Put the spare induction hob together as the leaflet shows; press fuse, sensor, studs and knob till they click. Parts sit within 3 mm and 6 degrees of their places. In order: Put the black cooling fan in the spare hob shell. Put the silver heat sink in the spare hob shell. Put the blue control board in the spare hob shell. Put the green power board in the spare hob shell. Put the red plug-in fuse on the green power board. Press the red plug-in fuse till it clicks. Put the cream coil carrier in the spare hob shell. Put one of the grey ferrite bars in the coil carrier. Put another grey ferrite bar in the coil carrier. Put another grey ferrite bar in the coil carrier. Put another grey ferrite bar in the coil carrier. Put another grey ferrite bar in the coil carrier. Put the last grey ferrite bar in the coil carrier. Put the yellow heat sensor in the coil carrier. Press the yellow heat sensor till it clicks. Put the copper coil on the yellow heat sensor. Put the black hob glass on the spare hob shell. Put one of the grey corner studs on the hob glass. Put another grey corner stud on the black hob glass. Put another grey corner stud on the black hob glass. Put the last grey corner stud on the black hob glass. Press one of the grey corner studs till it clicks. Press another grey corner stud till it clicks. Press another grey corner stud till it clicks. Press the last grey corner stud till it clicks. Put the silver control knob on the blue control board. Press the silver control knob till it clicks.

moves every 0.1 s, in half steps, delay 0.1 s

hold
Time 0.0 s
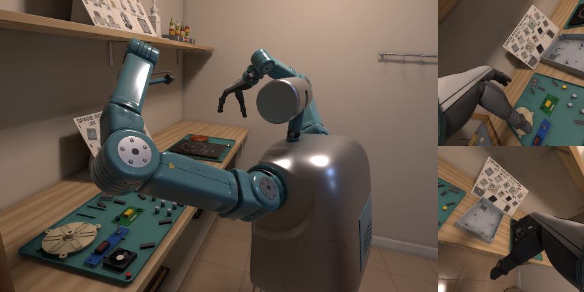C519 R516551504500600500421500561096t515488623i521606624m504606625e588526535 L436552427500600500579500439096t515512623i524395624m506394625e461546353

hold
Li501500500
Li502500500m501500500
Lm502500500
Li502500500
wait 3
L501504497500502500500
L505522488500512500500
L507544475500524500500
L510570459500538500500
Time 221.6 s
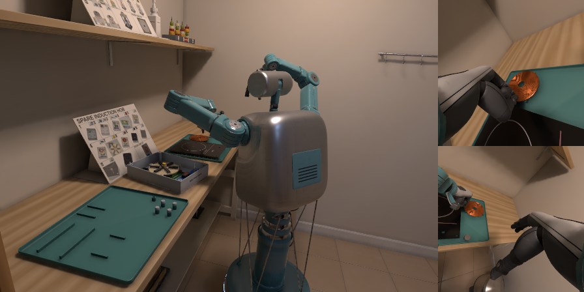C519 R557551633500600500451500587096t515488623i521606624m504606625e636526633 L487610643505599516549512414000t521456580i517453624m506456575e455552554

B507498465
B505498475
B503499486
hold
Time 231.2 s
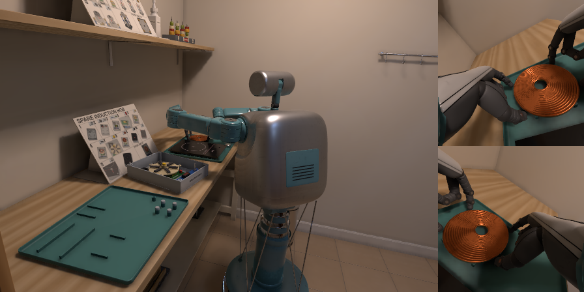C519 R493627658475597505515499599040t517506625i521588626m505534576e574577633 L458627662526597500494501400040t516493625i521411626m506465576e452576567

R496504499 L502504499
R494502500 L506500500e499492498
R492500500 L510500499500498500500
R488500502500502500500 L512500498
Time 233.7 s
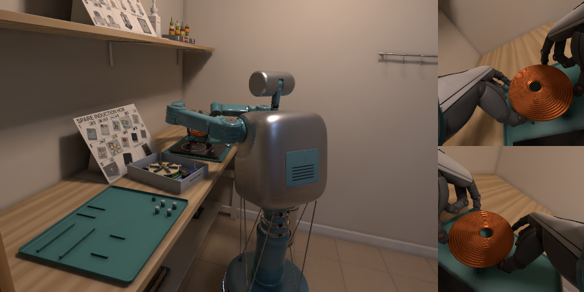C519 R489617658474596503516501599043t510504624i520590625m505534576e572573630 L462616660524597500501500400045t511496624i519407625m506465576e451568564

R506458494497476503500 L520460475497480499500t505495500
R506472492498472501500 L522472468499476498500t505494501
R505486490498470501500 L521486466497476499500t505493501
R503494491498470501500 L522492468499476498500t505493501
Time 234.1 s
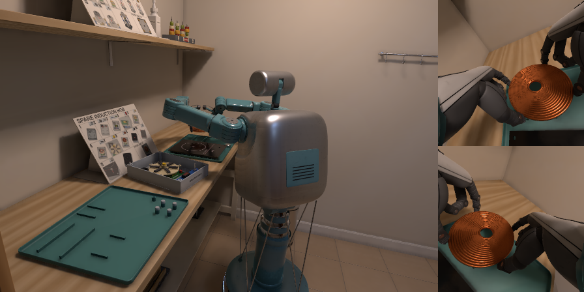C519 R491611657473596498501502600043t510504624i520590625m505534576e577570634 L464611655524597503517499401044t511495624i519406625m506465576e449562558

R505496490499470503500 L524496470500474500500
R503498489501468502500 L524496470500474500500t505495500
R503498489500468500500 L524496470500476500500
R500498487498472501500 L523496472501476497500e500478479
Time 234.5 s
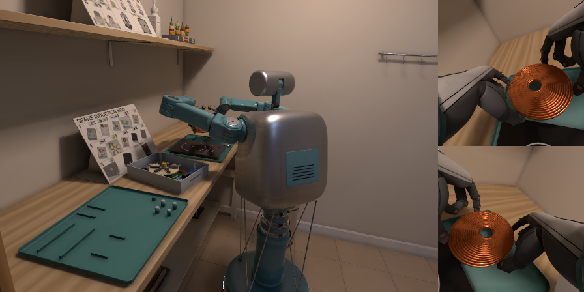C519 R494611656475596492478503597043t510505624i520591625m505534576e585571640 L467610647522597507538498408043t512493624i520406625m506465576e447557550

R500498487499474503500 L521496475501478497500
R498498488499478503500 L519496480500484500500
R498498488498482501500 L517498486500488500500
R497498490500486500500 L512498492502490499500
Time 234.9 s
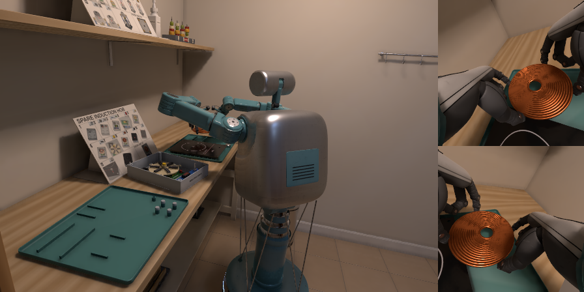C519 R494611655476596488466503594043t510505624i520591625m505534576e588571642 L469610643521597510550498413043t512493624i520406625m506465576e447555547

R495498491501490502500 L511498495502494499500
R495498491499492503500
L509496501499500498500
R496498493500496500500
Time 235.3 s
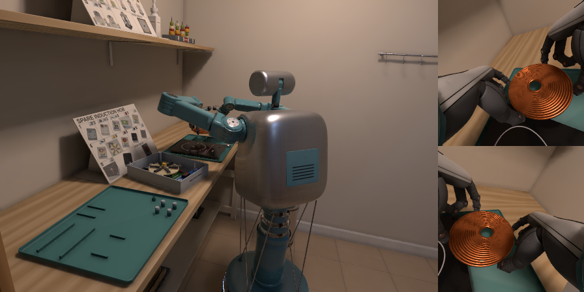C519 R495611655476596487461503592043t510505624i520591625m505534576e589572643 L470610641521597512554498416043t512493624i520406625m506465576e447554547

hold
hold
B500500501
B499500506
B498499515
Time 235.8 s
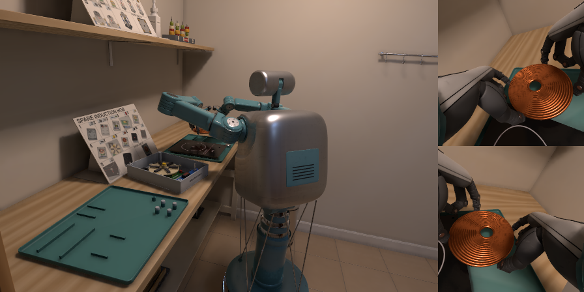C519 R494611654477596487460503592043t510505624i520591625m505534576e588572643 L470610641521597511555498416043t512493624i520406625m506465576e447554546

B496498526
B494497537
B493496546
B492496554
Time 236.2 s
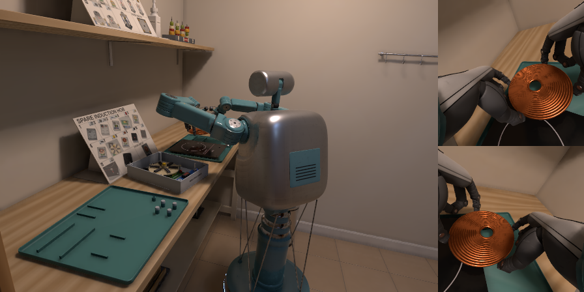C519 R487611647478596485454503589043t510505624i520591625m505534576e582572642 L463610631520597513561498420043t512493624i520406625m506465576e447554535

B491496561
B490495568
B490494572
B489494575
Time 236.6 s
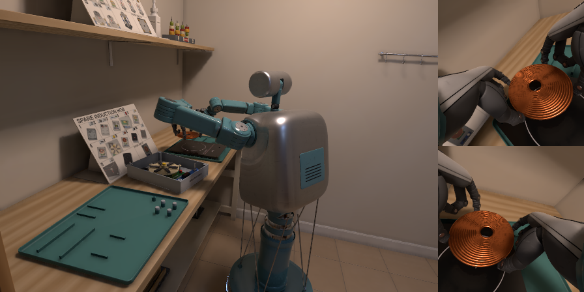C519 R470611624481596481438503578043t510505624i520591625m505534576e564572637 L450610604518597516574498433043t512493624i520406625m506465576e452554507

B489494576
B489494576
B489494574
B490494571
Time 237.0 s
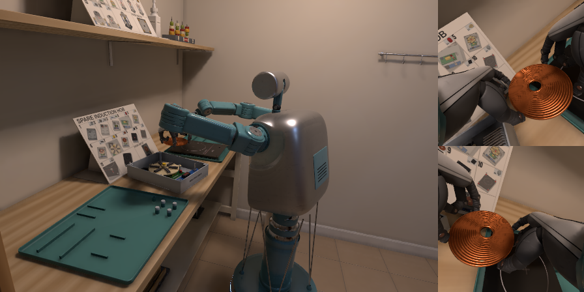C519 R455611592486596477421503562043t510505624i520591625m505534576e543572627 L440610568513597520588498453043t512493624i520406625m506465576e465554474

B491495567
B491495560
B492496552
B494497544
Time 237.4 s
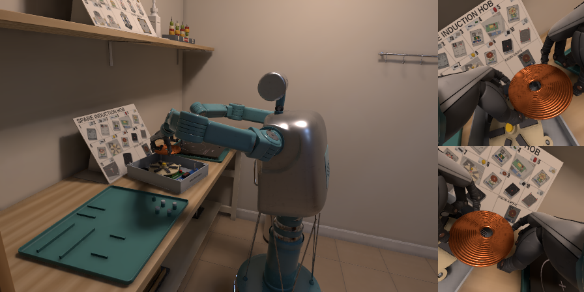C519 R449611561491596475410503544043t510505624i520591625m505534576e528572614 L439610535509597523596498472043t512493624i520406625m506465576e483554448

L502498508 B495498535
B496498525
B498499514
hold
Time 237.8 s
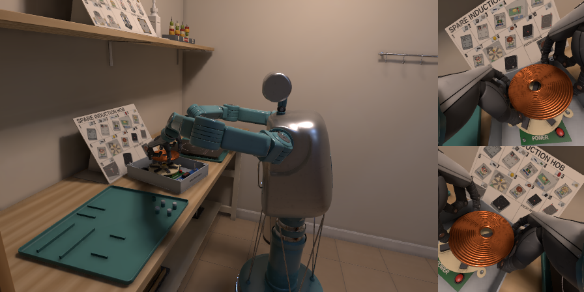C519 R448611543494596474406503533043t510505624i520591625m505534576e520572605 L442610516506597523599498484043t512493624i520406625m506465576e496554435

hold
R501498491
hold
hold
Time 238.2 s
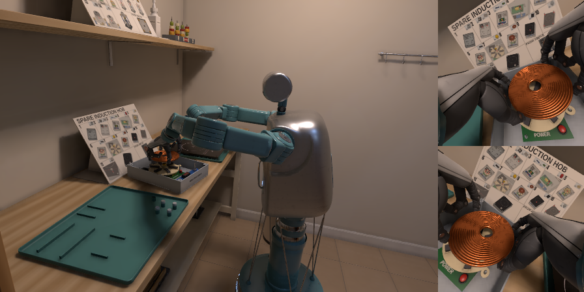C519 R448611543494596474406503533043t510505624i520591625m505534576e520572605 L442610516506597523599498484043t512493624i520406625m506465576e496554435

hold
R502500485498496501500 L504500501501500502500
R502506480498494501500 L507504496
R502516480 L505514496502500499500
R502522487 L503522503502500499500
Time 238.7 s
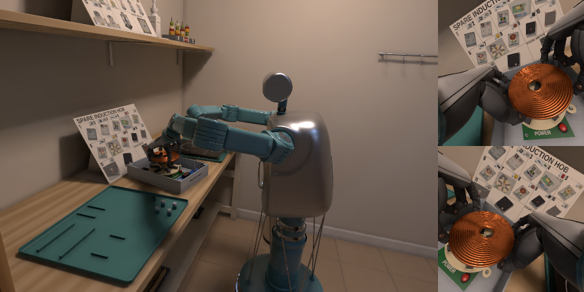C519 R448612541494596474405503531043t510505624i520591625m505534576e520573604 L442611514505597523599498485043t512493624i520405625m506465576e496555433

R503520489 L502520506
R503514491 L502512508
R503506491 L502506508
R501502491 L502502508
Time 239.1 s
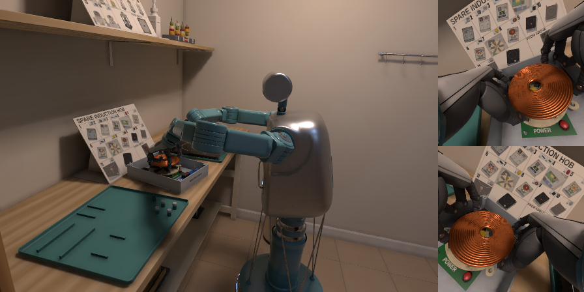C519 R448616541494596474405503531042t510505624i521591625m505534576e520575604 L442616514505597523599498486043t512493624i520405625m506465576e496557433

hold
hold
hold
R502500485 L501500502
R500502481 L499502498
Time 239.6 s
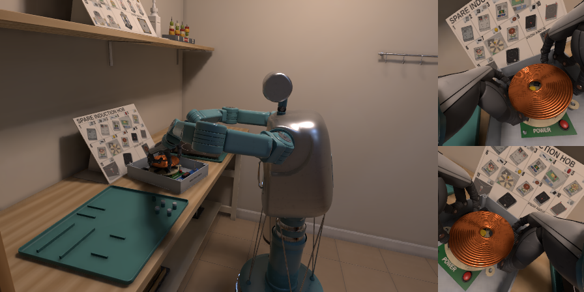C519 R448616541494596473405503531042t510505624i521591625m505534576e520575604 L442616514505597523599498486043t512493624i520405625m506465576e496557433

R500504479500496500500 L499502496
R500504481 L499502496
R502504485
R501504489 L502502506
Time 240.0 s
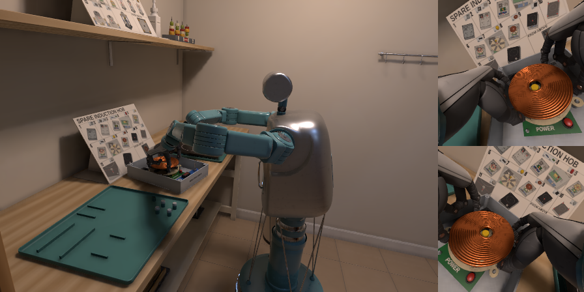C519 R448618539495596474405503531042t510505624i521591625m505534576e519576602 L442617512505597523599498485043t512493624i520405625m506465576e497558432

R501506491 L502504508
R503508491 L502508506
R503508489 L502508506
R501508491 L502508508
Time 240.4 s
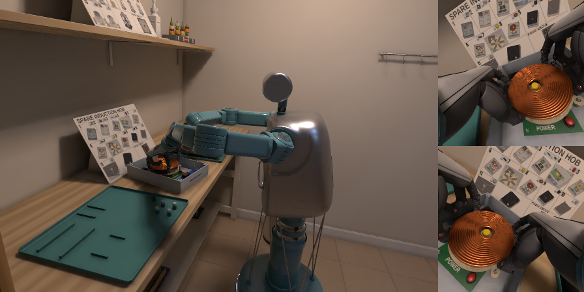C519 R448619539495596474405503531042t510505624i521591625m505534576e519577602 L442619511505597523599498485043t512493624i520405625m506465576e496559432

R501508491 L502508508
R503506491 L502506508
hold
hold
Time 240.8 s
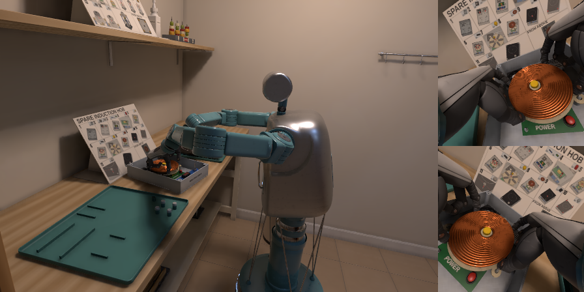C519 R448621539495596474405503531043t510505624i521591625m505534576e519578602 L442621511505597523599498486043t512493624i520405625m506465576e496559432

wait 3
R502500493 L502498506
R501500496498498501500 L501498504
R501500497 L499498504500500500500
R502500499498500501500 L499498503
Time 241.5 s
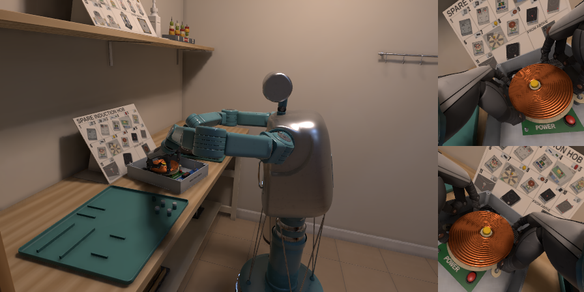C519 R448621539494596474405503531042t510505624i521591625m505534576e519578602 L442621511505597523599498486043t513493624i520405625m506465576e496560432

R503500501 L499498498t504500500
R502500506 L498498494
R503498510t504502501 L497496490i502503500
R504496513t503503501 L496494487t502498500
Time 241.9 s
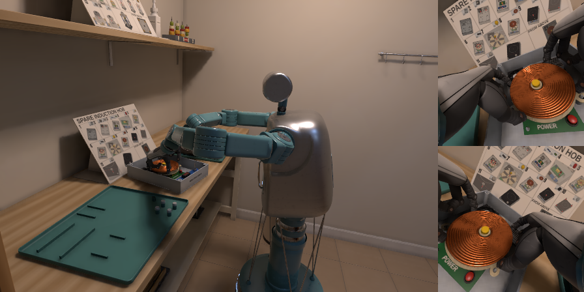C519 R448621540494596473405503531040t513507624i523589625m505534576e520578604 L441621510505597524599498486042t516494624i522409625m506465576e497560431

R504488511t503501501 L498490486t502498500e508492491
R501482510t503500500 L500482492t501500500
R502472506t502499500 L499472496t500501500
R501468502 L497470499
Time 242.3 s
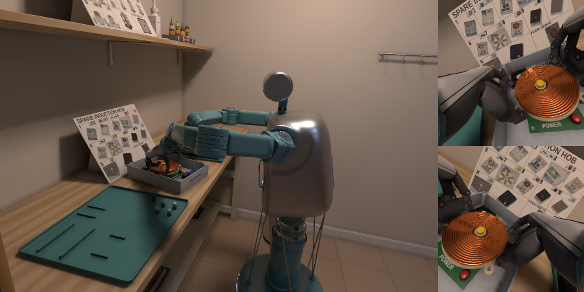C519 R448618542494596473405503531038t516508625i523587625m505534576e521577606 L441617508505597524599498486041t517493624i523409625m506465576e498558430

R500470500t500499500 L499470498
R500478500 L500476500
R500486500 L500486500
hold
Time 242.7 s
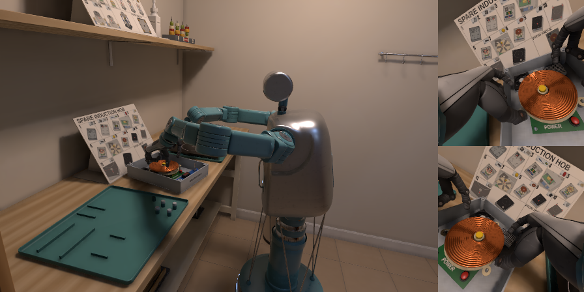C519 R448612543494596473405503531039t517507625i523587625m505534576e520574606 L441612508505597523599498486041t517493624i523409625m506465576e499557429

R499498498 L500498500
hold
hold
hold
R510502524e504496528 L507500517
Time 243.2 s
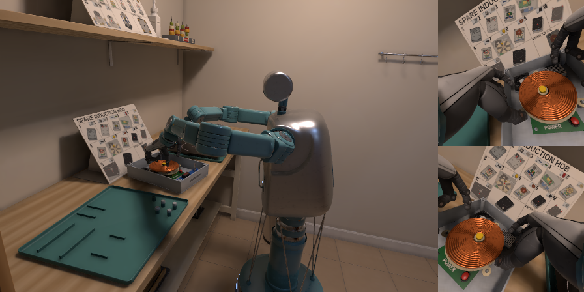C519 R448612542494596473405503531039t517507625i523587625m505534576e520573605 L441611508505597523599498486041t517493624i523409625m506465576e499557429

R522504550e513498557 L517500535502502499500e488490516
R534504582e528504583 L528498558e485482532
R544502602498502501500e544508602 L536496577504502501500e478480544
R549506610e557510608 L542500588504502501500e473484554
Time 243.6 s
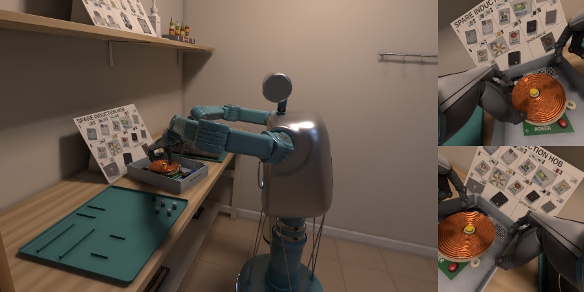C519 R452613552494596473405502531039t516507625i523587625m505534576e524573616 L444611515506597524599498485041t517493624i523409625m506465576e497555433

R550508614497502499500e565510603 L545502591504502499500e471486563
R548508615497500499500e574510596 L543502591504502499500e473486569
R550506614497500499500e582510590 L545498593504502501500e476486572
R550508614497502499500e588508582 L545500591504502501500e478488576
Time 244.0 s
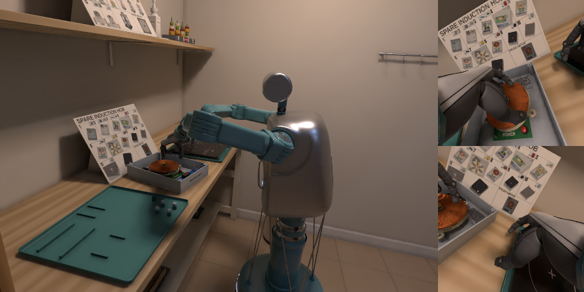C519 R463614576493595471405502532039t516507625i523587625m505534576e538576639 L453611534506596527599498483041t517493624i523409625m506465576e491551446

R550508614498502501500e593508572 L545502591504502499500e483492579
R550506614498502501500e596506560 L543504591504502499500e488494581
R548506615e600504553 L543504591504502501500e491498585
R550508614497500499500e602502544 L545510591506502500500e493504584
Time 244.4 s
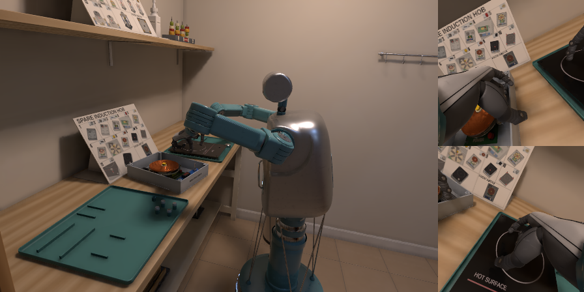C519 R474615601492595470406502533039t516507625i523587625m505534576e558578654 L463612554507595530598499482041t517493624i523409625m506465576e487549464

R549508612497502499500e599502534 L542516588e496510583
R547510611498502501500e594500525 L536522575504502499500e502516573
R545512605498502501500 L528528558e502514560
R536512583 L518526536e499518538
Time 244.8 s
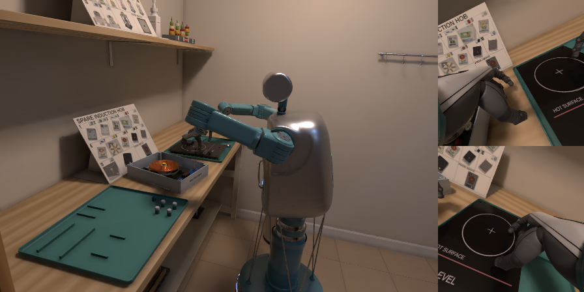C519 R485617625491594468406503534039t516507625i523587625m505534576e579578662 L472615573507594532598499481041t517493624i523409625m506465576e486551481

R524510557498500501500 L508522519e498516521
R513510534 L502516506e499510509
R508508519 L501510502e498506501
R504506507 L500506500e500500500
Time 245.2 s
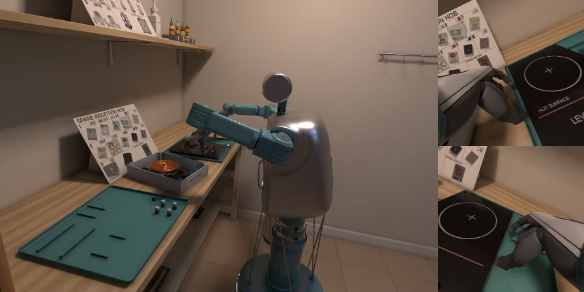C519 R491619639491594467406503534039t516507625i523587625m505534576e590578663 L475620578508594533598499480041t517493624i523409625m506465576e486554487

R501504504
L500500500
R500502500
hold
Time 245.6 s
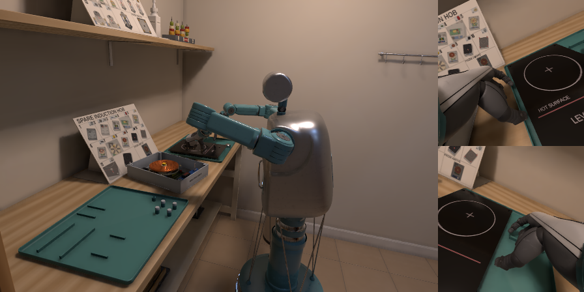C519 R491620640491594467406503534039t516507625i523587625m505534576e590578663 L475620578508594533598499480041t517493624i523409625m506465576e486554488

hold
hold
R504502499 L503500497
R508506500 L509502495
R511510501 L511502495
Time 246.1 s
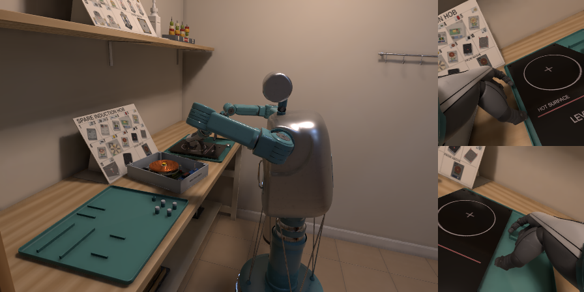C519 R492621640491594467406503534039t516507625i523587625m505534576e590578663 L475621578508594533598499480041t517493624i523409625m506465576e486554487

R510510499 L509504495
R506510500 L506504498
R503510501 L502504499502500499500
R500512500 L500508500
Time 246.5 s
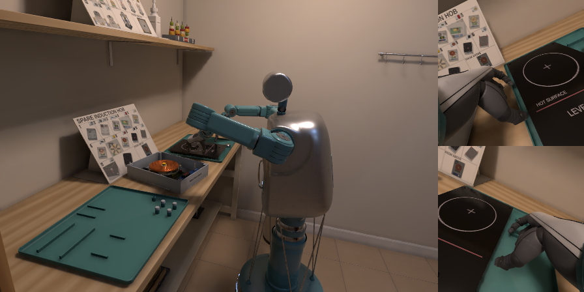C519 R493623640491594467406503534039t516507625i523587625m505534576e593579664 L477621577508594533598499480041t517493624i523409625m506465576e486554487

R500514500 L499512498
R500514500 L500514500
R500514500 L500514500
R500512500 L500512500
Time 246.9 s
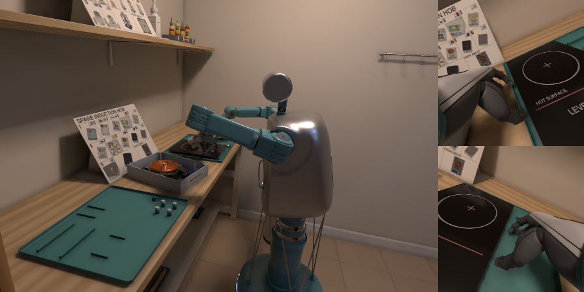C519 R494625640491594467406503534039t516507625i523587625m505534576e593579664 L477623577508594534598499480041t517493624i523409625m506465576e486556487

R500508500 L500510500
L501504504
L502500506
L502500508
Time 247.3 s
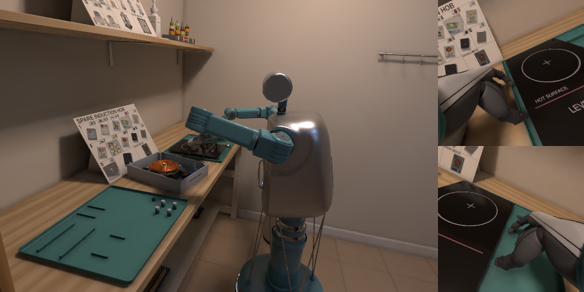C519 R494627640491594467406503534039t516507625i523587625m505534576e592580663 L477625577508594534598499480041t517493624i523409625m506465576e485557488

L502500508
L503500510
L503500510i501501500
L502500508t502500501
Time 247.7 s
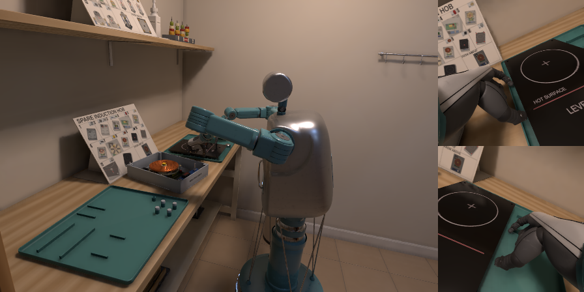C519 R494627640491594467406503534039t516507625i523587625m505534576e592580663 L477625579508594534598499480041t516493624i523409625m506465576e486557489

L502500506t502499501i502502500
L501502502
L500504500t502499500
L499508498t501500499i501502500
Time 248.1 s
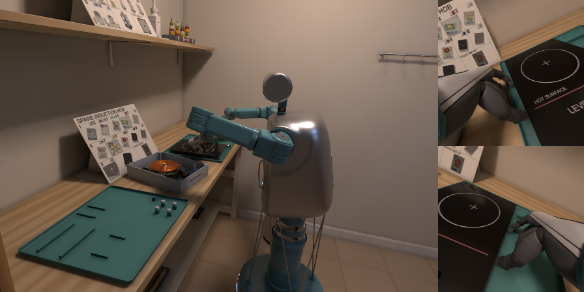C519 R494627640491594467406503534039t516507625i523587625m505534576e592580663 L478626580508594534598499480040t518493625i524410625m506465576e486558490

L500510500t499500500i501502500
R499500498 L501508502t498501500
R498500494 L501502504i501501500
R496500489500502500500 L503500510500498500500i501501500
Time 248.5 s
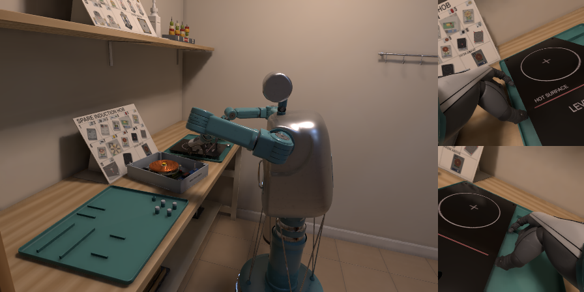C519 R494627640491594467406503535039t516507625i523587625m505534576e592580663 L478627580508594534598499480040t518493625i525412625m506465576e485559490

R497500482500506500500 L505500515500496500500i502502500e507496521
R495500478500506500500t502500499i500499500 L507500521500496500500i502502500
R495500476500504500500t502500499 L509498522500498500500t502500499
R493500477498502501500t502501499 L511498522t502500499
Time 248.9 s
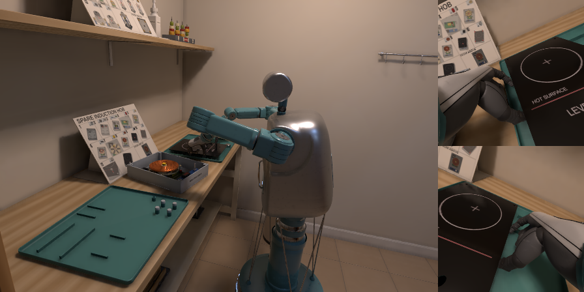C519 R493627638490594468407503538039t510507624i521587625m505534576e592580663 L478627581506594533599499484040t514493625i524412625m506465576e486558493

R495498476t502501500 L511496522502502499500t502500499
R495494476t503503501 L510492520t502500500
R495492478t503505501 L512490517t502500500i504501500
R493486479499496503500 L511484515t502499500
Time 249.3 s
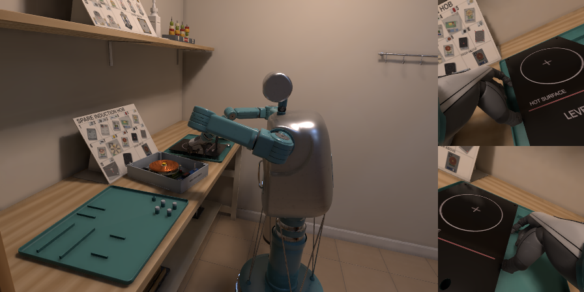C519 R493627638490594468409504540038t505508622i518588625m505534576e591580663 L478627582506594533599499487039t509492623i522412624m506465576e487558495

R493482479 L510480514
R496480480 L509480514
R496482480 L509482514
L510484514
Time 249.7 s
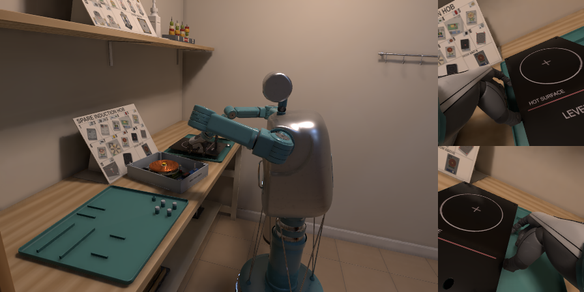C519 R493625637490594469409504541036t503511623i518590625m505534576e591579663 L478625583506594533599499487038t508491623i521410624m506465576e487557495

R496492480
hold
hold
hold
R494484481 L508484512
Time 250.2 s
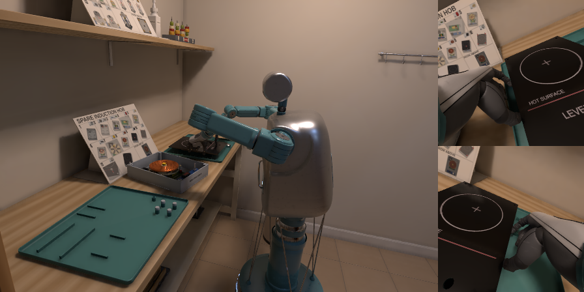C519 R493623637490594469409504541036t503511623i518590625m505534576e591579663 L478623583506594533599499487038t508491623i521410624m506465576e487557495

R495472478 L509472510
R496460472499496503500 L509458503e504474486
R496452461 L506450494504508499500e503470476
R497450442498498501500 L503448476504510499500e500470458
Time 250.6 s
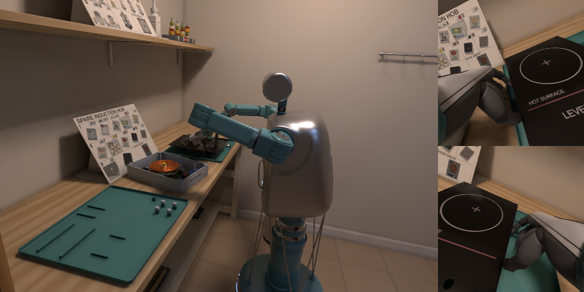C519 R493619636490594469409504542036t503511623i518590625m505534576e590578663 L478619582506594533599499487038t508491623i521410624m506465576e488554493

R495452424498498501500 L502452458502512499500e496474440
R496460411499500503500 L500458446502512499500e499478429
R497468403499500503500 L499468437502512499500e499486421
R498478398499500503500 L498478434502514499500e501492416
